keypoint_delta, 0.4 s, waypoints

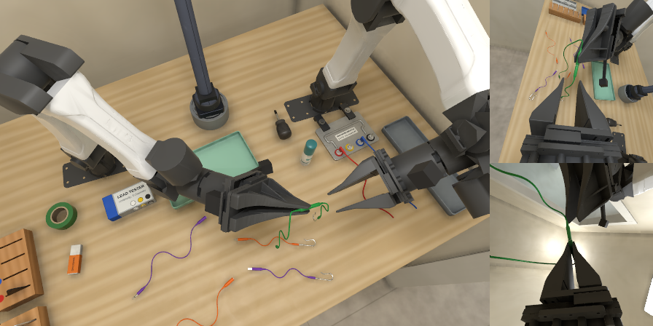R 77 441 125, 84 -34 -42, 12 -64 76, 6. L 135 440 135, -80 54 -25, -37 -11 92, 26. Camera 687, -2 91 41, 100 2 0

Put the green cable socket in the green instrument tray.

R500500500500496504499504495 L563495512506502472514496476
